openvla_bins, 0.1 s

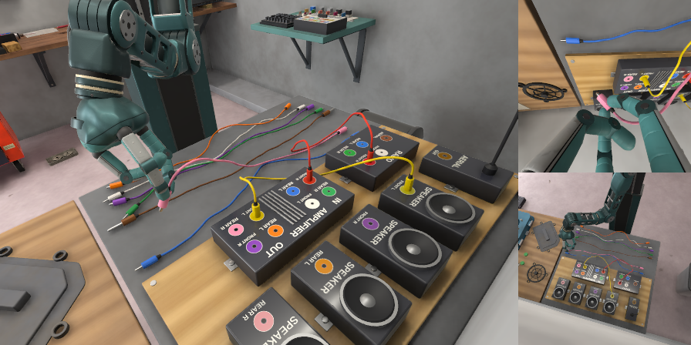R -149 29 447, 51 84 21, 86 -51 -6, 21, tips 0 29 104, 12 7 151, -12 7 151. Base. Camera 436, -8 -79 -61

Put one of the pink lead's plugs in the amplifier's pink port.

143 130 130 141 141 116 10 128 128 128 128 128 128 128 128 128 128 128 128
